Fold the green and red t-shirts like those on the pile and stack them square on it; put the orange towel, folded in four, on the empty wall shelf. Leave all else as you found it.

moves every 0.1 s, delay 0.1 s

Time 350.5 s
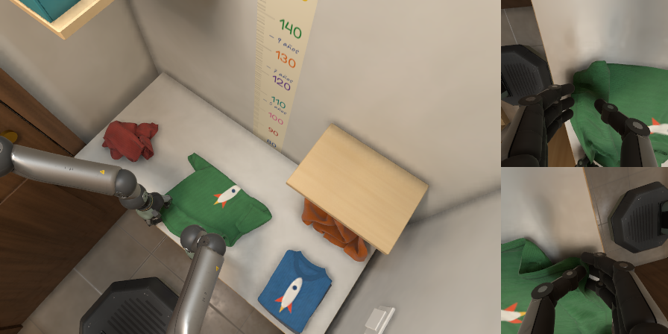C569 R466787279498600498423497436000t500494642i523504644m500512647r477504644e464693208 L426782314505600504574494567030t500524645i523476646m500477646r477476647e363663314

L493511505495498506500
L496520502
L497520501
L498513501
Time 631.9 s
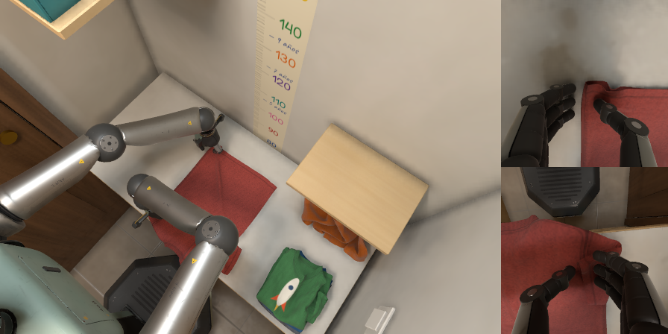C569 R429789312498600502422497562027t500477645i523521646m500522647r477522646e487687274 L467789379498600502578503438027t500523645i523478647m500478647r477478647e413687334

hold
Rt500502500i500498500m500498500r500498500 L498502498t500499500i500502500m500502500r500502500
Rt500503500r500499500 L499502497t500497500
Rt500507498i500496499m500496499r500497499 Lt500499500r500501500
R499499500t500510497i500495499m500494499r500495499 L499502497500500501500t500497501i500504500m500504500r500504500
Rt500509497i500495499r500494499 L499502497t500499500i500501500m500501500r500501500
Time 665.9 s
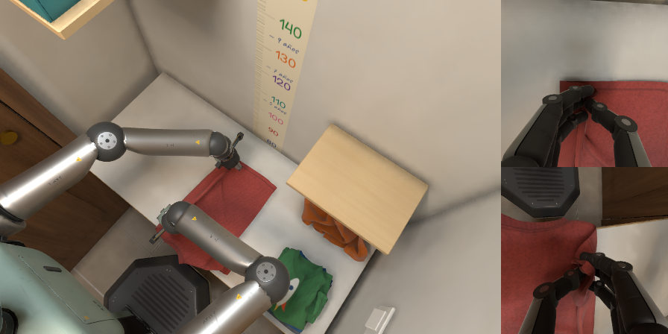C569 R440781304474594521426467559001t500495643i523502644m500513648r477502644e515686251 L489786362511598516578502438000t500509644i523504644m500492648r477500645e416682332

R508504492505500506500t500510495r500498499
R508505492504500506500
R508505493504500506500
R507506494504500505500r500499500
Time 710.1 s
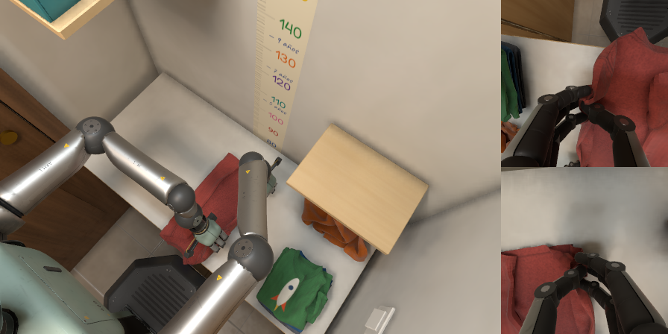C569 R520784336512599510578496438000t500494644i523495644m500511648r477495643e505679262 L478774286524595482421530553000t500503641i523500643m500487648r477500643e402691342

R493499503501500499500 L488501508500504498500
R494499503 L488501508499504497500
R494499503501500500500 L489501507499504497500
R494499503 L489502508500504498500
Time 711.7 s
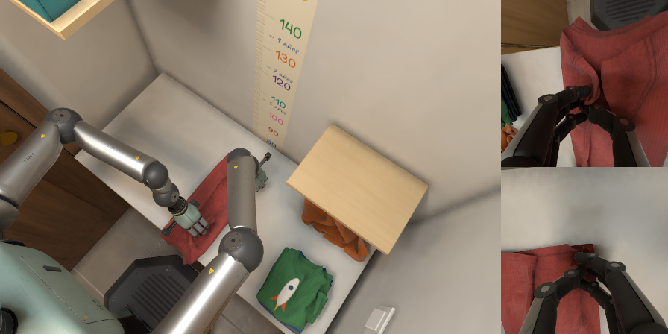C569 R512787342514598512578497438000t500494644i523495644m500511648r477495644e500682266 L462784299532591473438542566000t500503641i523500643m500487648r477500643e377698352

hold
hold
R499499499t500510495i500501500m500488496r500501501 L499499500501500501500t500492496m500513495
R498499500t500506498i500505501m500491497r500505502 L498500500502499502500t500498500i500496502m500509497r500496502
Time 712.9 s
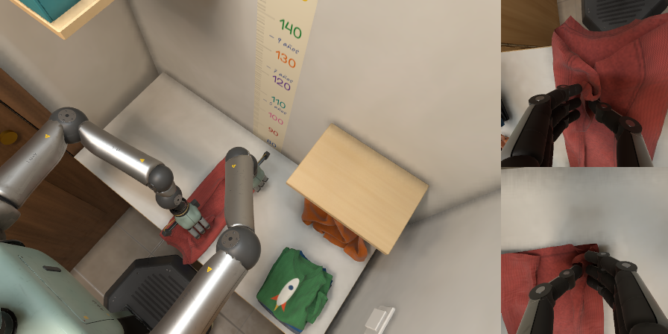C569 R511787343514598512578497438004t500487645i523509646m500509646r477509646e499682267 L461785300525595479433532567010t500515645i523487646m500487646r477487647e382696351

R498499500t500497500i500505500m500506501r500505500 L498499500503499503500t500504500i500496500m500495500r500496500
R498499500t500494500i500507500m500508500r500508500 L498499501502499503500t500506500i500494500m500494500r500494500
R497499501t500492500i500509500m500509500r500509500 L497500502503499504500
R495498502 L495500502504499505500
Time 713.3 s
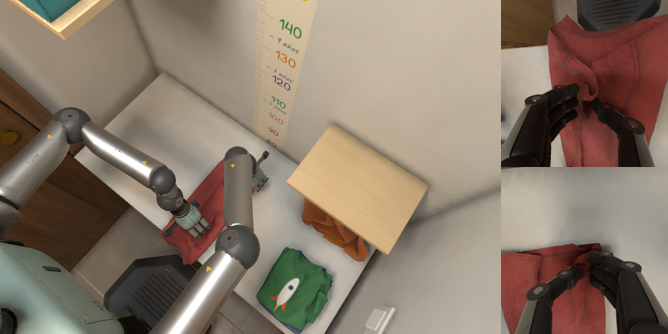C569 R511787344514598512578497438015t500483645i523515646m500516646r477516647e498683268 L460785301521596483431527567020t500520645i523482646m500482646r477482647e385694350

R492498504 L493499504505498507500
R491497505r500501500 L491499506506497508500
R490498506 L490499507505498506500
R490498506 L489499508503498504500
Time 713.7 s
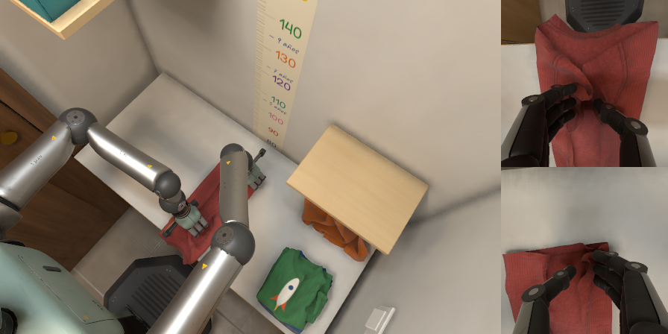C569 R507786346514598512578497438025t500478645i523521646m500521647r477521647e496683270 L457785303511599491427515567025t500522645i523479647m500480646r477479647e390692348

R490499506 L488499508502498503500
R491498505 L489499507502498503500
R494497502501502500500 L491498505502500502500
R497496500502504500500 L493496504501502501500
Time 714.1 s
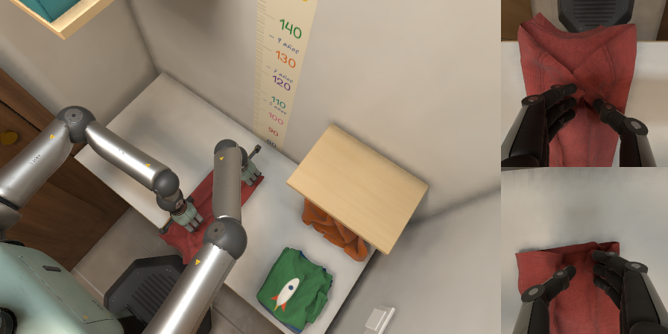C569 R503786349514598513578497438025t500478645i523521646m500521647r477521647e491684272 L452785307507600494425509565025t500522645i523479647m500479646r477479647e389691349

R498494499502504500500 L495492503501503500500
R497490499502505501500 L495489503500504500500
R497487498502506501500 L496487502500504500500e496488504
R498486497501505501500 L496485502501504500500e499483503
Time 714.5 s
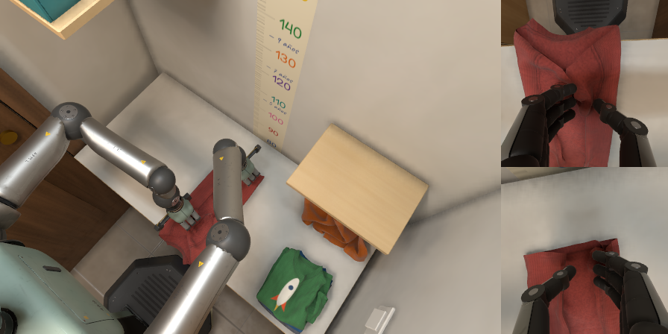C569 R503783350514598514573499432025t500478645i523521646m500521647r477521647e493682271 L450782309507600494428509569025t500522645i523479647m500479646r477479647e387689350

R498488496501504501500 L498486501501504500500e501481502
R498491497501503500500 L499489500e501485501
R499495498 L499494498500501500500e502491500
R500497499 L499498499
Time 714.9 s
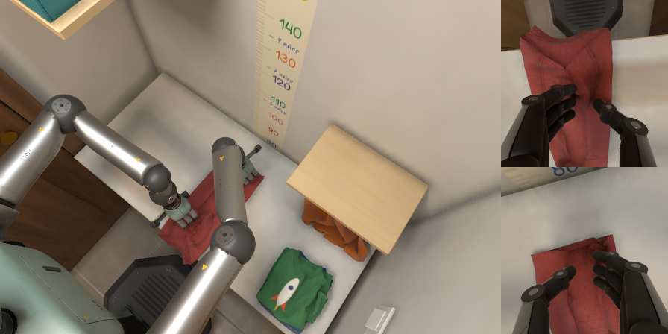C569 R502779349515598515569501428025t500478645i523521646m500521647r477521647e496679270 L449776309507600495431508572025t500522645i523479647m500479646r477479647e387681351

hold
hold
R500498497501502501500 L502499498t500502500i500498500m500498500r500499500
R500495495501505501500 L504500497500499500500
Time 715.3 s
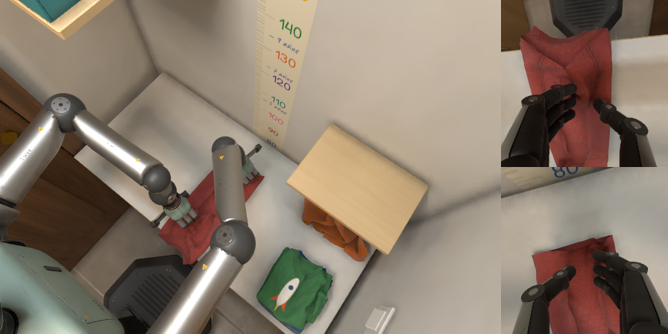C569 R502778349514598515569501428025t500478645i523521646m500521647r477521647e496679270 L449776309507600495431508572025t500522645i523479647m500479646r477479647e387680351

R501493494501507501500 L506500496500498501500t500505500i500495500m500495500r500495500
R500492494502508502500 L507500495501497501500t500501500i500499500m500499500r500498500
R501491493502509502500 L507501495501497501500t500504500i500496500m500496500r500496500
R502491493501510502500 L507502496501497501500t500501500i500499500m500499500r500499500
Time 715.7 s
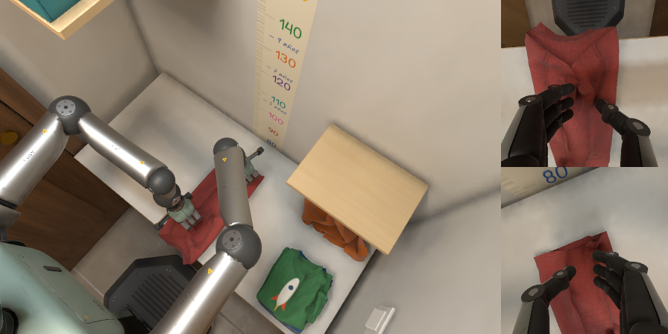C569 R502776347514598516560504420025t500478645i523521646m500521647r477521647e499678267 L452777308506600495429507570032t500525645i523476647m500476646r477476647e391680350

R501492493501510502500 L506502496501498501500t500505500i500495500m500495500r500496500
R502493493502510502500 L505502496501498501500t500501500i500499500m500499500r500499500
R501493493502509502500 L505502496501497501500t500504500i500496500m500496500r500496500e511499494
R502494493501509502500 L504502497501497501500t500501500i500499500m500499500r500499500e511496494
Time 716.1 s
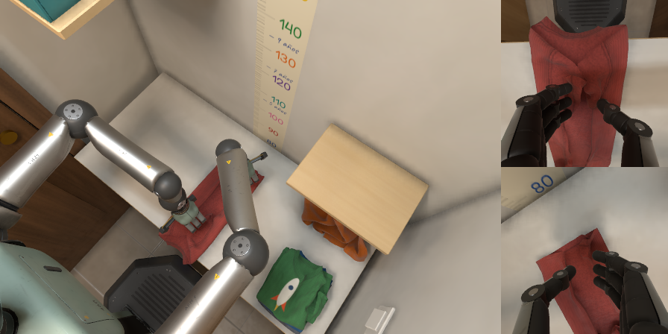C569 R503773344513598516548508412025t500478645i523521646m500521647r477521647e503677264 L455778306504600497426505567038t500528645i523473647m500473647r477473647e395681348

R501494493501510502500 L504502497501498501500t500505500i500496500m500496500r500496500e509497495
R501495493501510502500 L502503497500498501500t500501500i500499500m500499500r500499500
R502495493501509502500 L501503498t500504500i500496500m500496500r500496500
R502495493501509502500 L502503498501499500500t500501500i500499500m500499500r500499500
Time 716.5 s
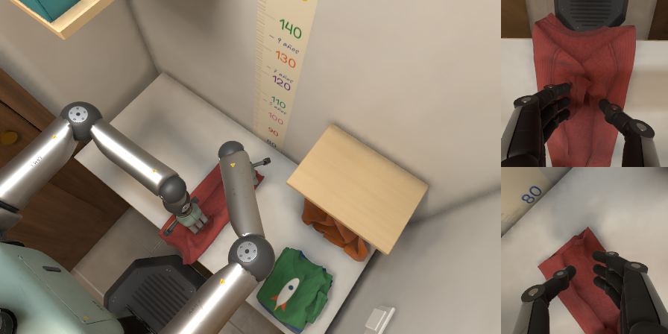C569 R504771342513598516534511407025t500478645i523521646m500521647r477521647e506676262 L456779305502600498424503564043t500531645i523470647m500470647r477471647e398680346

R502496493501510502500 L502504498501499500500t500505500i500496500m500496500r500496500
R502496493501510502500 L501505498500499500500t500501500i500499500m500499500r500499500
R502496493501510502500 L500505498500499500500t500504500i500496500m500496500r500496500
R502497493501510501500 L500505498500499500500t500501500i500499500m500499500r500499500
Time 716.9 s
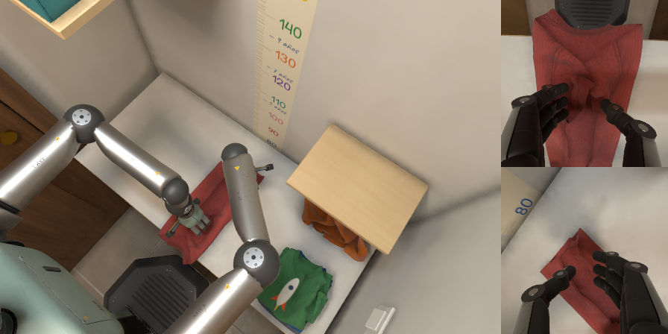C569 R505769339512598516519513403025t500478645i523521646m500521647r477521647e509676259 L457781305502600498423503563048t500534645i523468647m500468647r477468647e400682345

R501498495500509501500 L500506498500499500500t500505500i500496500m500496500r500496500
R502498497500509502500t500498500i500501500m500501500r500502500 L500506499500499500500t500507500i500493500m500493500r500493500
R502499497501510502500i500502500m500502500 L499506500t500510500i500490500m500490500r500490500
R502499497501510502500i500501500m500501500 L499507499t500512500i500489500m500489500r500488500
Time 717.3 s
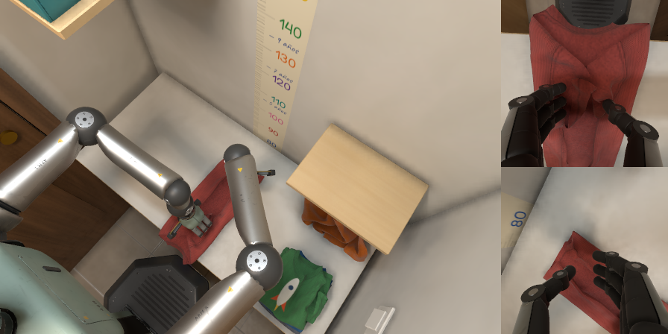C569 R507769337512598515504514401026t500477645i523521646m500521647r477521647e510677258 L457784305502600498422503562058t500539645i523462647m500462647r477463647e401684344

R501499498500509502500t500497500i500503500m500503500r500502500 L499508499t500513500i500488500m500488500r500488500
R501499498500509502500t500499500i500501500m500501500 L499508499t500512500i500489500m500489500r500489500
R499499499501507501500t500498500i500503500m500503500r500503500 L499506500m500492500
R500499499501506501500t500498500r500502500 L499505499t500506500
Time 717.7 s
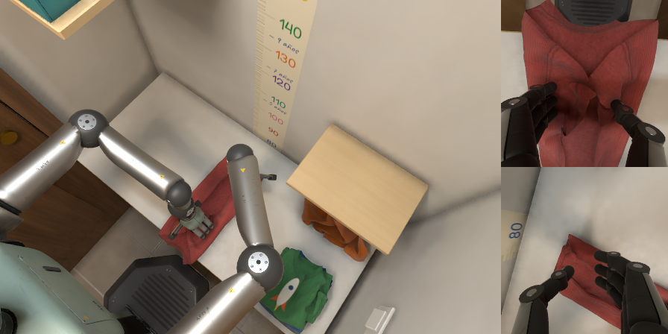C569 R507769337511598514490515402030t500475645i523523646m500523647r477523647e510678257 L457788305502600498422503562085t500552645i523449647m500449647r477449647e401686343

R499500499500506502500 L498502497t500505500
R499501499500507502500 L496501495t500505499
R499503499500511502500 L493501493
R500503499500514503500 L491501490
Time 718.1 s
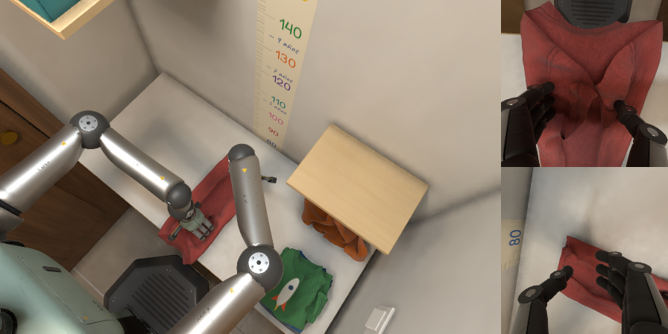C569 R507769337510599513479515403034t500473645i523525646m500525647r477525647e510679257 L457789303502600499422502562092t500556645i523447647m500446647r477447647e401687343

R499503499500514504500 L490500489
R499503499501514504500 L490500489
R499504499501515504500 L491500489
R500504499500515504500 L491500488
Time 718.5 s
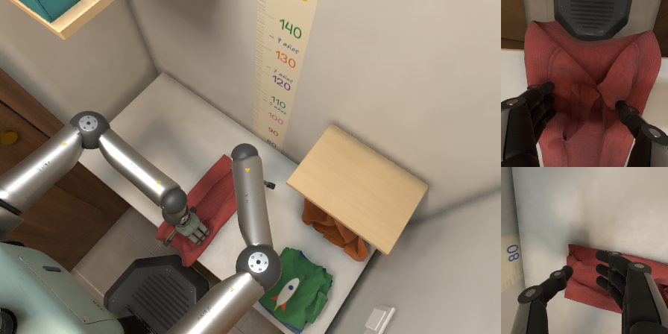C569 R507771337507599512458514410034t500473645i523525646m500525647r477525647e510681258 L453789299502600499422502562094t500558644i523447647m500446647r477447647e401688343

R500503499500514504500 L491500489t500499501
R499503500501514504500 L491500490e500501500
R499503499501512503500 L492500491e501498500
R500502499500508502500 L494499493t500498500e500500500
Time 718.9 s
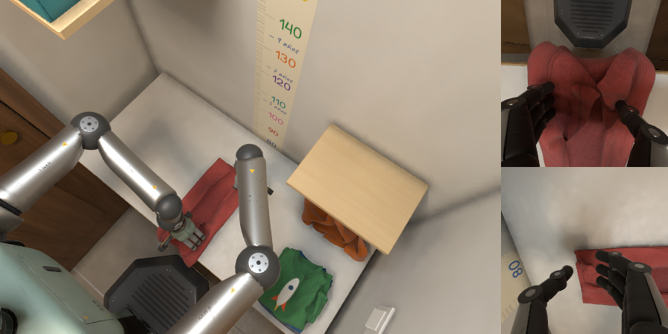C569 R507773337503599512439511422034t500473645i523525646m500525647r477525647e509684258 L450789295502600499422502562093t500557645i523447647m500446647r477447647e401688343

R500500499500504501500 L496490497
L498480501t500497500i500501500m500501500
L499475506501504499500t500496501r500501500e499472504
L498475511502510498500t500490501i500505500m500505500r500504500e498465504
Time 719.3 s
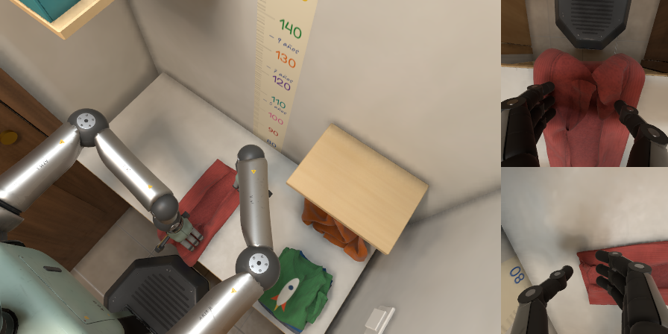C569 R507774337503599511434510425034t500473645i523525646m500525647r477525647e509685258 L449783295502600499422503563091t500555645i523447647m500447647r477447647e400686344

L498477518503514497500t500499500i500501500m500501500r500500499
R499499499 L499481524504515496500t500498500i500503500m500503500r500503500
L501485529504516496500t500499500i500505500m500505500r500504500
L502489531504517496500t500496500r500505500
